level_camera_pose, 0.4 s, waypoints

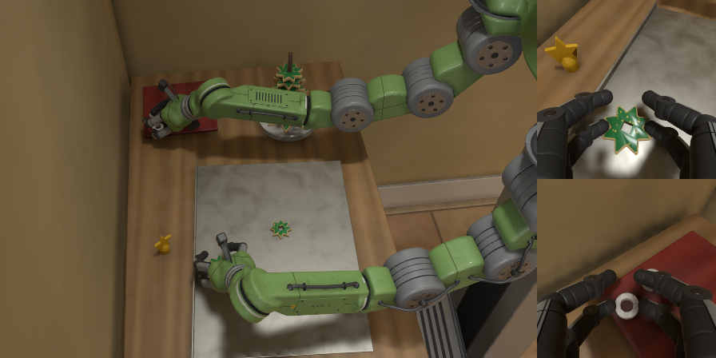R -280 1116 1092, -68 65 35, 45 0 89, 17, tips 18 -17 145, 18 15 145, -18 20 146, -18 -20 146. L -99 1121 687, -35 64 69, 89 0 45, 29, tips 18 23 145, 18 -22 145, -18 -27 146, -18 28 146. Base. Camera 2013, 1 78 63, 100 -1 0
R430779523432565535545500589017t500500500i500500500m500500500r500500500 L475780422465564569589500545029t500500500i500500500m500500500r500500500 B500500500

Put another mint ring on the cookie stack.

R431772523431564533543500590016i500499500m500495499r500505499 L475780422466564569589500545029m500505499r500494499
